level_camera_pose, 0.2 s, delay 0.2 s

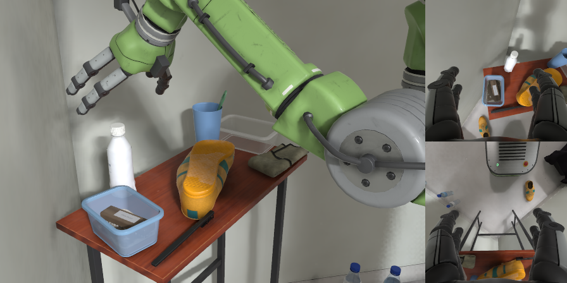R 327 346 648, 0 100 0, -57 0 -82, 126, tips 18 -74 147, 18 74 147, -18 74 147, -18 -74 147. L -152 209 685, -48 72 50, 72 0 69, 126, tips 18 74 147, 18 -74 147, -18 -74 147, -18 74 147. Camera 510, 0 41 91, 100 -1 0
R582586412500600500443500418126t500500500i500500500m500500500r500500500 L462552421452572550572500569126t500500500i500500500m500500500r500500500

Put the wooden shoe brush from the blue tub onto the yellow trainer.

R582598412500600500443500418126 L462564421
